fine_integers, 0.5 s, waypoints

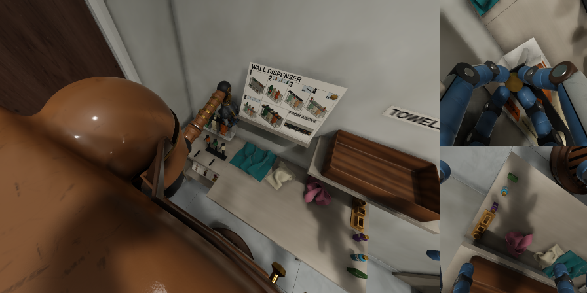R 487 -455 468, 0 0 -100, 0 100 0, 195, tips 0 -110 179, 109 0 179, 0 109 179, -109 0 179. L 684 546 197, 16 -11 -98, -92 -39 -11, 23, tips 0 21 179, 21 0 179, 0 -21 180, -21 0 179. Base. Head 45 53. Camera 88 52 946, 42 42 -80, 71 -70 0
48710,-45463,46797,-1,-31394,-17,19540,0,-10958,17893,10937,-11,17899,5,10937,17900,-10938,-11,17899,68373,54593,19655,-25963,17377,-3059,2259,0,2139,17927,2131,-9,17919,25,-2080,17974,-2144,-43,17913,0,0,0,7895,9303

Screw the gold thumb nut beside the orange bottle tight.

48701,-45480,46795,2,-31403,-1,19540,0,-10956,17894,10935,-12,17901,5,10935,17900,-10935,-12,17901,68434,54579,19482,-17821,24831,-2869,522,0,988,17247,551,34,16989,4,-355,16961,-429,1,16917,2,0,-5,7893,9304
